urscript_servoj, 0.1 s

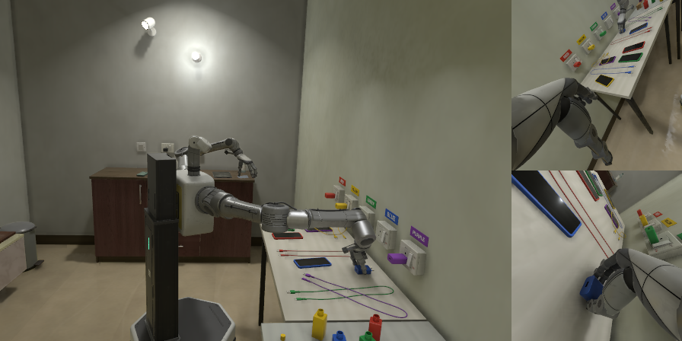R joints 35 94 -38 68 135 -68 -97, 557 -695 20, 31 -13 -94, 39 92 0, 37, tips 14 22 134, 26 76 135, 7 76 135, -11 43 66. L joints 53 95 -28 112 125 -68 -25, 542 370 202, 5 -7 -100, -49 87 -9, 104, tips 9 10 133, 25 -112 135, 6 -113 135, -11 -113 131. Torso joints 515. Base. Camera -504 -1663 690, 47 86 -19, 88 -48 4
servoj([0.6148, 1.6366, -0.6691, 1.1883, 2.3499, -1.1782, -1.6864]) # right
rq_move(163) # right
set_thumb([0.014, 0.022, 0.134]) # right
set_index([0.026, 0.076, 0.135]) # right
set_middle([0.007, 0.076, 0.135]) # right
set_ring([-0.011, 0.043, 0.066]) # right
servoj([0.9289, 1.6606, -0.4864, 1.9547, 2.1822, -1.1937, -0.4283]) # left
rq_move(0) # left
set_thumb([0.009, 0.010, 0.133]) # left
set_index([0.025, -0.112, 0.135]) # left
set_middle([0.006, -0.113, 0.135]) # left
set_ring([-0.011, -0.113, 0.131]) # left
set_torso([0.515])
set_base([0.000, 0.000, 0.0000])

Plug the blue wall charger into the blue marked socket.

servoj([0.6127, 1.6354, -0.6719, 1.1891, 2.3449, -1.1762, -1.6886]) # right
rq_move(199) # right
set_thumb([0.019, 0.065, 0.117]) # right
set_index([0.023, 0.050, 0.127]) # right
set_middle([0.006, 0.056, 0.126]) # right
set_ring([-0.011, 0.044, 0.063]) # right
servoj([0.9302, 1.6599, -0.4865, 1.9551, 2.1813, -1.1945, -0.4266]) # left
set_base([0.000, 0.000, -0.0002])
